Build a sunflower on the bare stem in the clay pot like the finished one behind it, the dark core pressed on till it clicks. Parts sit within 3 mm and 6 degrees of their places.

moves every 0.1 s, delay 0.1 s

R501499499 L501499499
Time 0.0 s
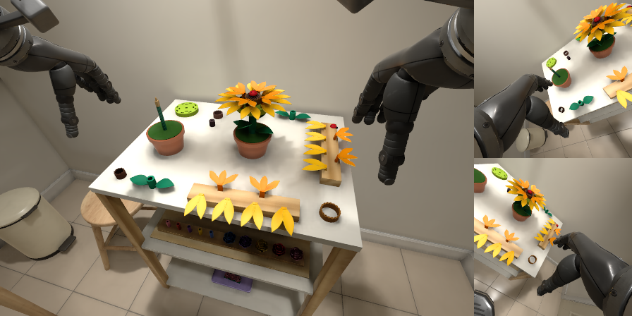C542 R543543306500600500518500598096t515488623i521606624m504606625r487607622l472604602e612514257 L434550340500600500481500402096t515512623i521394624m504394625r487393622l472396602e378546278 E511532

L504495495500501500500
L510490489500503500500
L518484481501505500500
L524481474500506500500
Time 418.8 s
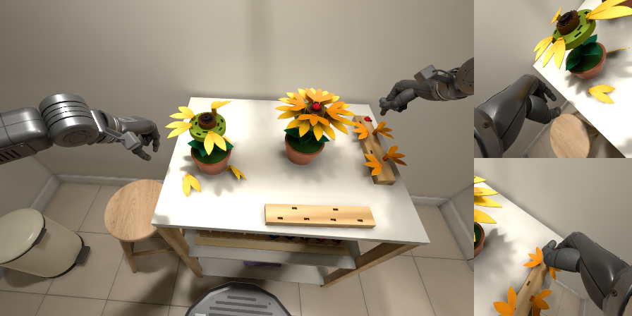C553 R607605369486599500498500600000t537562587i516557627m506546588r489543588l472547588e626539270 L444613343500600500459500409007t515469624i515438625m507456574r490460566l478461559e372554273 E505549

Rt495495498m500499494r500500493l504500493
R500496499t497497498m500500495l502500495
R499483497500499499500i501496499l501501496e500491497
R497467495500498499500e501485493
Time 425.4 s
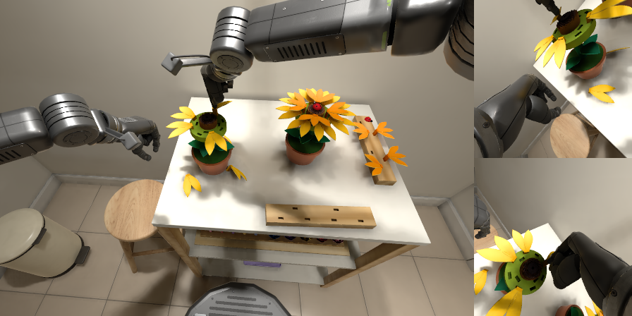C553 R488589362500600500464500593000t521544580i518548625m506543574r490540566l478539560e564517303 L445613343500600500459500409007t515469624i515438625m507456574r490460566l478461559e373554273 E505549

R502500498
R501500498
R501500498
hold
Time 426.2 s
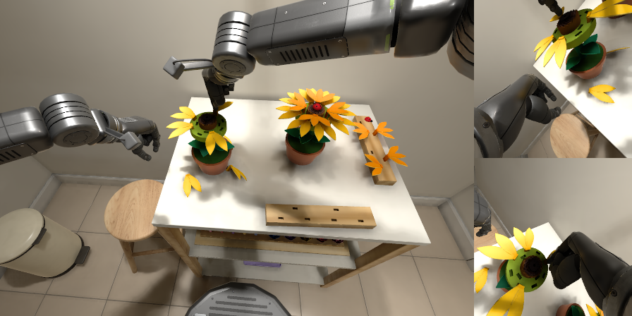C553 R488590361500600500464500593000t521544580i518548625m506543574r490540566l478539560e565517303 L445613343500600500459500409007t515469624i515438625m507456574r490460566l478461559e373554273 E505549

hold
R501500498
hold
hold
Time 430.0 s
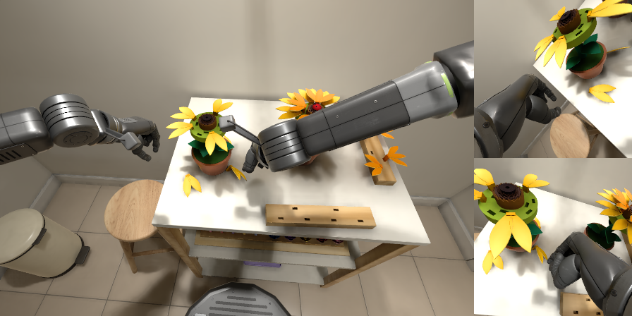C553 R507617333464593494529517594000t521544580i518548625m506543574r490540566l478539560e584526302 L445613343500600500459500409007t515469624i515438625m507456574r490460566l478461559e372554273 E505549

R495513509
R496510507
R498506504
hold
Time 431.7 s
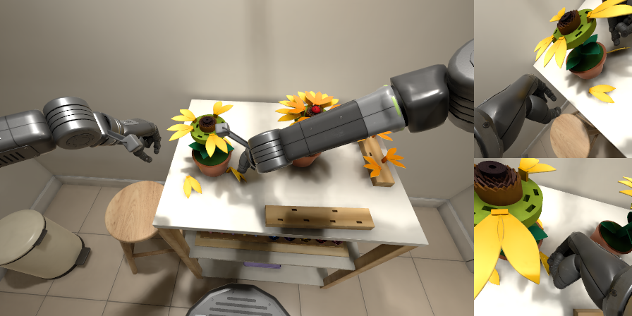C552 R504629341463593495532517593000t521544580i518548625m506543574r490540566l478539560e578537307 L445615344500600500459500409007t515469624i515438625m507456574r490460566l478461559e373554274 E505549

R497502495e502513502
R497502493e504511501
R497500494
R497500495
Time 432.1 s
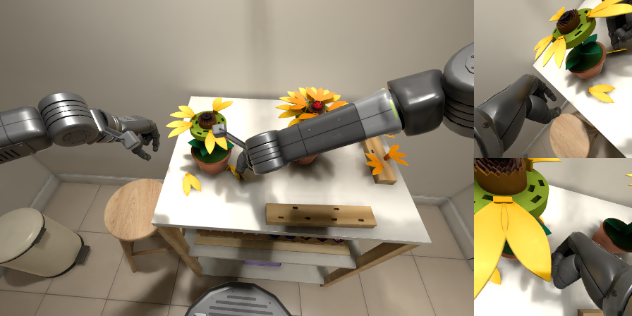C553 R502629339463593495532517593000t521544580i518548625m506543574r490540566l478539560e579540307 L445613343500600500459500409007t515469624i515438625m507456574r490460566l478461559e372553273 E505549

R498502496
R499500497
hold
R500499498
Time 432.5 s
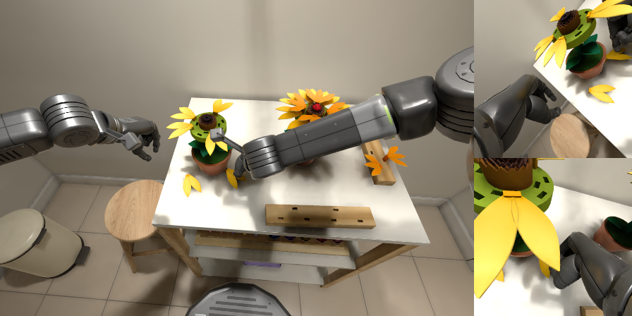C553 R501630338463593496532517593000t521544580i518548625m506543574r490540566l478539560e578542307 L445613343500600500459500409007t515469624i515438625m507456574r490460566l478461559e373554273 E505549

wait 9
R500501498
R500503498
R500504498
R501503499e503509500
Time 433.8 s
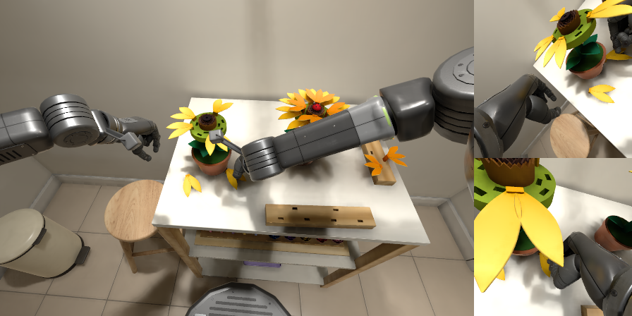C553 R500631337463593496532517593000t521544580i518548625m506543574r490540566l478539560e578542307 L445613343500600500459500409007t515469624i515438625m507456574r490460566l478461559e373554273 E505549

hold
hold
hold
R500499499
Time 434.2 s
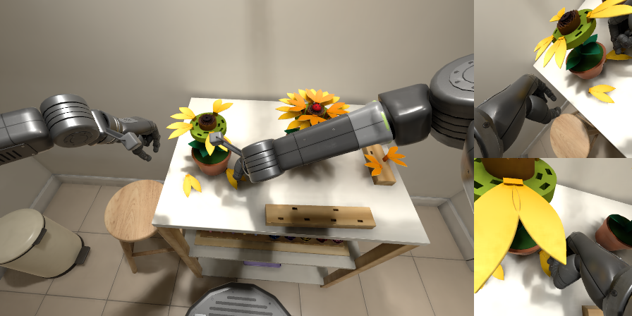C553 R501632337463593496532517593000t521544580i518547624m506543574r490540566l478539560e579545307 L445613343500600500459500409007t515469624i515438625m507456574r490460566l478461559e372554273 E505549

R500500499
R501500498500500501500
R502500497
R504500495i499501500
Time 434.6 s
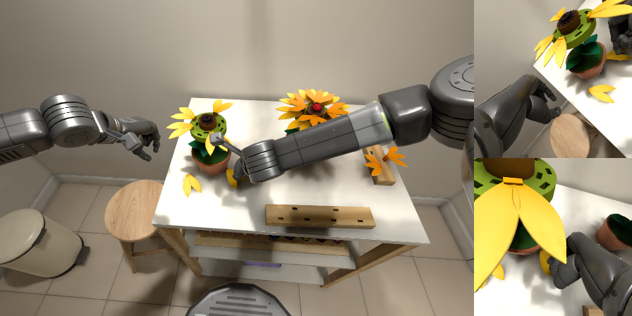C553 R501632337462593496532518593000t521544580i518547624m506543574r490540566l478539560e579545307 L445613343500600500459500409007t515469624i515438625m507456574r490460566l478461559e373554273 E505549

R506500494
R508500493
R509500492
R510500491i500502501
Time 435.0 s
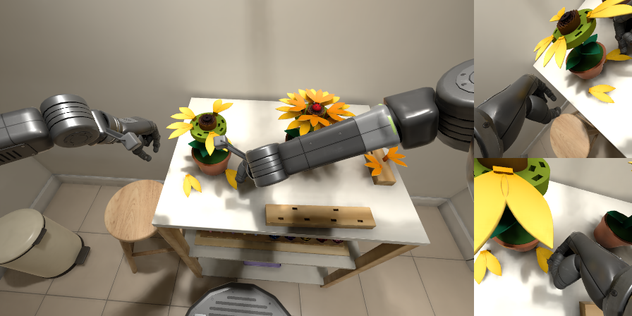C553 R503633335462592495532518593000t521544580i517546624m506543574r490540566l478539560e581545307 L445613343500600500459500409007t515469624i515438625m507456574r490460566l478461559e373554273 E505549

R511500490
R512500489
R513500489
R513500489
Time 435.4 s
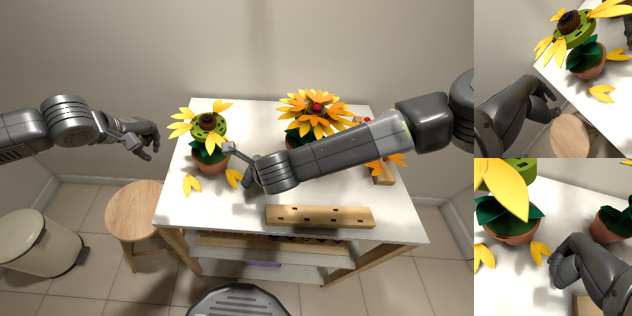C553 R507633331462592496532517593000t521544580i518548625m506543574r490540566l478539560e585546305 L445613343500600500459500409007t515469624i515438625m507456574r490460566l478461559e372554273 E505549

R512500489
R512501488
R512501489
R512500490
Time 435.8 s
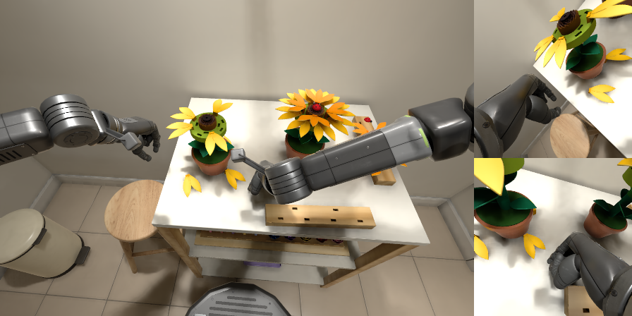C553 R512634327462592496532518593000t521544580i518548625m506543574r490540566l478539560e590546304 L445613343500600500459500409007t515469624i515438625m507456574r490460566l478461559e372554273 E505549

R510500490
R509501491
R508501492
R507501494
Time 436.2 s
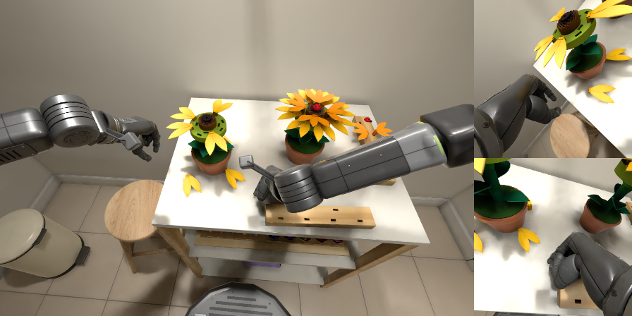C553 R515634324462592496532518593000t521544580i518548625m506543574r490540566l478539560e594547302 L445613343500600500459500409007t515469624i515438625m507456574r490460566l478461559e372554273 E505549

R505500494
R504500496
hold
hold
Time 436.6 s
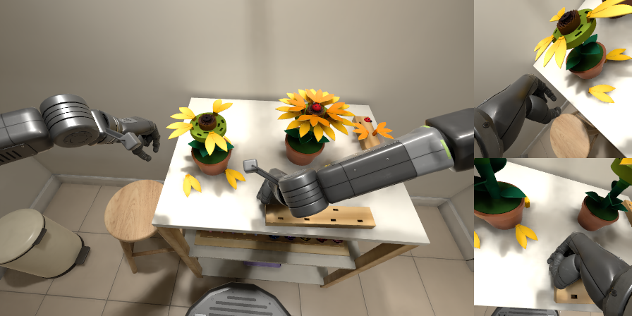C553 R517635322462592496532518593000t521544580i518548625m506543574r490540566l478539560e596548301 L444613343500600500459500409007t515469624i515438625m507456574r490460566l478461559e372554273 E505549

hold
R500491501504499500500e505503498
R499482505509497501500e509506495
R497478515513496502500e509504495
R495480525516495502500
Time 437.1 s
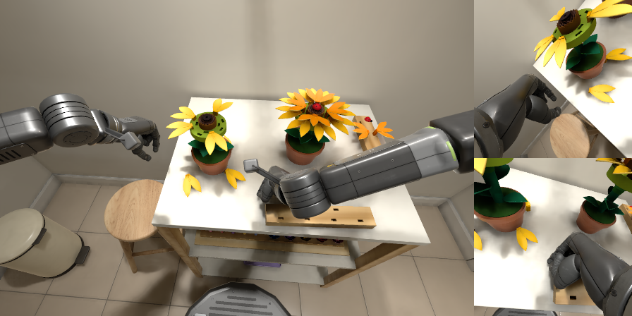C553 R517631323462593500530513594000t521544580i518548625m506543574r490540566l478539560e598549300 L445613343500600500459500409007t515469624i515438625m507456574r490460566l478461559e372554273 E505549

R493485532517494503500
R491490535518493503500e500508500
R490494536518492504500e498510501
R489497535518492504500
